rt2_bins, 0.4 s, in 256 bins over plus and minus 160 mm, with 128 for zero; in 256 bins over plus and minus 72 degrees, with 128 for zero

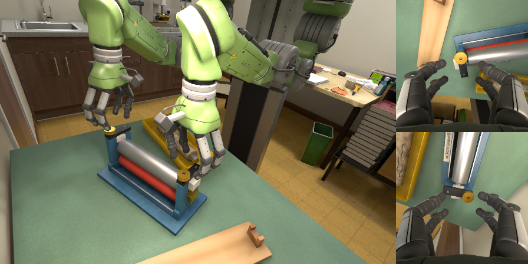R 672 -129 1041, 5 -3 -100, 97 25 4, 60, tips 18 -38 147, 18 38 147, -18 37 146, -18 -37 146. L 663 128 1040, -1 1 -100, -18 -98 -1, 60, tips 18 38 147, 18 -38 147, -18 -37 147, -18 37 147. Base. Camera 955 312 1336, -72 -43 -54, -57 81 11

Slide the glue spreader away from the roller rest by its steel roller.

0 119 140 127 121 121 206 134 128 128 128 128 128 128 128 128 128 128 128 128 121 117 128 118 120 176 132 128 128 128 128 128 128 128 128 128 128 128 128 128 128 128
